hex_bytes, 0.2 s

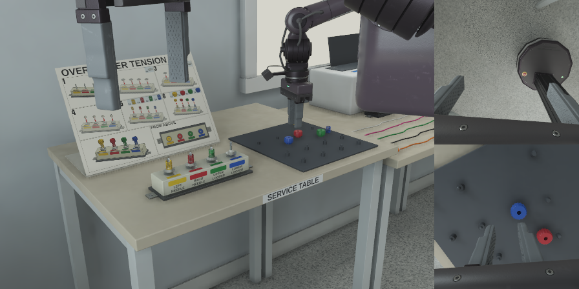R 215 378 1212, 0 100 0, -28 0 96, 29. L -71 87 423, 0 100 0, 44 0 90, 110. Base. Camera 1308, -1 34 94, 100 3 0

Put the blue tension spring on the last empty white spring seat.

5EF8F4850800800800BC87FF8057FE800800800000800800800
